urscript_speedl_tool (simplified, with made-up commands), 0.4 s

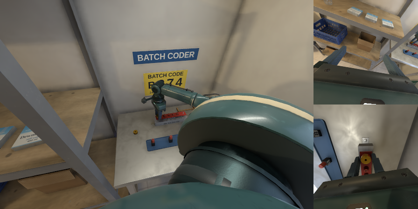R 10 521 531, 1 100 0, -41 1 91, 34. L -436 244 -200, -30 49 81, 93 -2 36, 110. Base. Head -49 39. Camera 595, 0 63 78, 100 0 0

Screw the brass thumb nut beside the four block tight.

right: speedl(in_tool([0.000, -0.001, -0.002, 0.00, 0.00, -1.97]), a=5)
right: rq_move(176)
left: speedl(in_tool([0.000, 0.000, 0.000, 0.00, 0.00, 0.00]), a=5)
left: rq_move(0)
set_base([0.000, 0.000, 0.000])
set_head([0.00, 0.00])
